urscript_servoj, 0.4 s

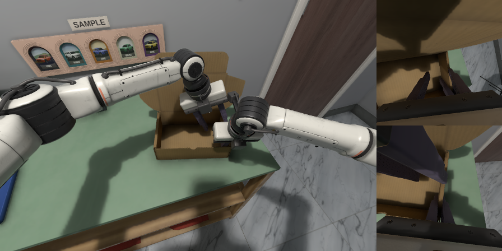R joints 58 39 -76 111 -131 86 -112, 472 -148 778, 31 0 -95, 0 -100 1, 9. L joints 77 4 -84 66 84 -68 61, 525 -112 836, 7 -38 -92, -1 -92 38, 61. Torso joints 321. Base. Head -2 50. Camera 142 -1 1286, 65 -2 -76, -4 -100 0
servoj([1.0164, 0.6780, -1.3177, 1.9348, -2.2947, 1.5047, -1.9501]) # right
rq_move(237) # right
servoj([1.3492, 0.0633, -1.4672, 1.1593, 1.4596, -1.1889, 1.0696]) # left
rq_move(133) # left
set_torso([0.321])
set_base([0.000, 0.000, 0.0000])
set_head([-0.0367, 0.8740])

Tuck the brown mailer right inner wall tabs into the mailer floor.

servoj([1.0205, 0.6677, -1.3259, 1.9305, -2.3003, 1.5175, -1.9447]) # right
rq_move(243) # right
servoj([1.3364, 0.0213, -1.5113, 1.1035, 1.4289, -1.2035, 1.0783]) # left
rq_move(135) # left
set_torso([0.319])
set_base([0.000, 0.000, 0.0002])
